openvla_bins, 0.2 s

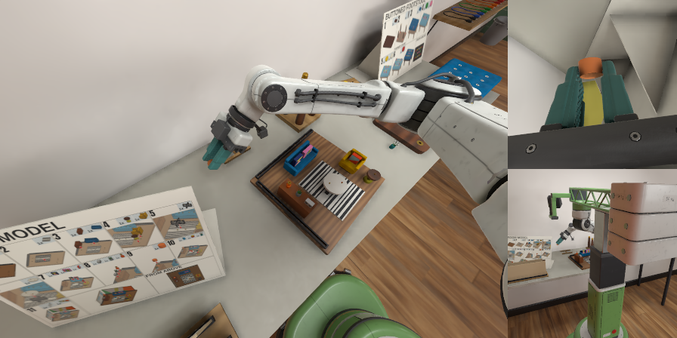R -112 -21 465, -59 70 40, 57 72 -40, 22. Base. Head -37 60. Camera 556, 0 -50 -87

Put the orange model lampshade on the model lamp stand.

165 129 123 129 117 108 34 128 128 128 128 128
